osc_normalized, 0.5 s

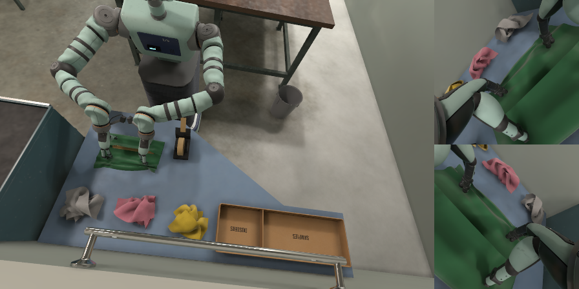R 634 -124 19, -15 -1 -99, 99 0 -15, 78, tips 12 -6 105, 17 84 106, 4 86 105. L 634 32 19, -15 0 -99, -99 0 15, 79, tips 13 5 104, 18 -85 106, 3 -87 105. Base. Camera 961 297 875, -44 5 -90, -12 99 11

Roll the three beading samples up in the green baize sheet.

[0.008, 0.001, 0.019, 0.010, 0.079, 0.001, -0.97, 0.000, 0.000, 0.000, 0.000, 0.000, 0.000, -0.002, -0.017, 0.006, 0.007, -0.003, 0.013, 0.000, 0.073, 0.012, -0.96, 0.000, 0.000, 0.000, 0.000, 0.000, 0.000, 0.000, 0.010, 0.006, 0.000, 0.000, 0.000]
